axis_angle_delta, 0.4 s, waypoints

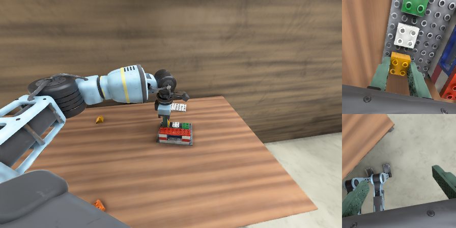R 362 -350 201, 1 0 -100, 0 -100 0, 110. L 593 198 40, -1 0 -100, -96 -27 1, 30. Base. Head 21 42. Camera 222 30 455, 69 27 -67, 36 -93 0

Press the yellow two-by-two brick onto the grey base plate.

right position: 0.0 0.0 0.0
left position: -0.1 0.1 -0.9; rotation: -0.94 -0.35 0.03 0.4; gripper: 0.0
